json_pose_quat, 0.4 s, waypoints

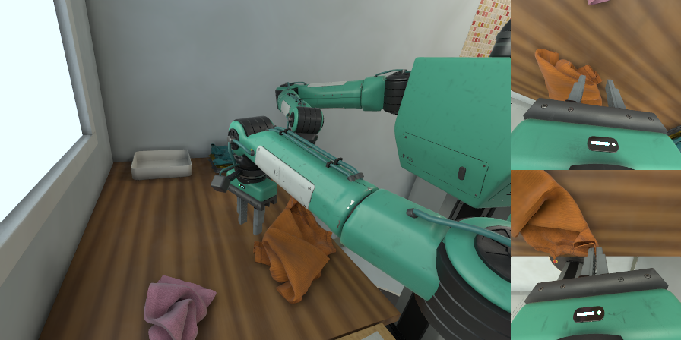R 424 -160 882, 0 1 -100, 32 -95 0, 3. L 595 11 887, -6 -2 -100, 53 -85 -2, 40. Base. Camera 697 457 1227, -21 -89 -41, -98 19 8
{"right": {"position": [0.424, -0.160, 0.882], "rotation": [0.003, -0.987, -0.161, -0.001], "gripper": 0.003}, "left": {"position": [0.595, 0.011, 0.887], "rotation": [0.000, 0.960, 0.278, -0.030], "gripper": 0.040}, "base": [0.000, 0.000, 0.000]}

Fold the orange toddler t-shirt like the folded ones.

{"right": {"rotation": [0.002, -0.987, -0.161, -0.001], "gripper": 0.001}, "left": {"position": [0.588, 0.002, 0.868], "rotation": [0.001, 0.988, 0.149, -0.046]}}
